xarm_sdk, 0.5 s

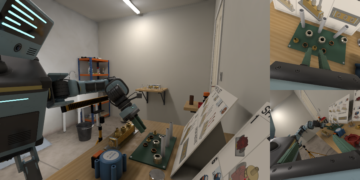R 425 -140 277, 0 100 -7, 92 -3 -39, 110. L 534 433 65, 60 24 -76, 37 -93 0, 22. Camera 901 -47 324, -65 75 -13, 76 65 0
right.set_servo_cartesian([425.4, -139.9, 276.9, -100.1, -66.6, 9.4])
right.set_gripper_position(850)
left.set_servo_cartesian([533.7, 433.3, 65.2, 180.0, -40.1, 21.6])
left.set_gripper_position(169)

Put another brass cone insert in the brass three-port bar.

left.set_servo_cartesian([557.7, 442.2, 35.4, 180.0, -40.1, 21.6])
